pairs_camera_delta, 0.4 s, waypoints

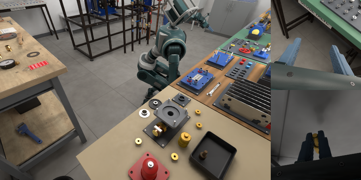R 235 373 1488, -34 66 67, -17 66 -73, 11. L 807 -646 1468, 82 50 27, -16 66 -73, 60. Base. Camera 1354, 1 -74 -67

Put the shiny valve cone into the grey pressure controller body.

R: position x=+0 y=+0 z=-1 rotation rx=+0.0 ry=+0.5 rz=-0.2 grip=-11 | L: position x=+0 y=+0 z=+0 rotation rx=-0.3 ry=+0.3 rz=-0.4 | base forward=-21 left=-6 turn_left=-0.5
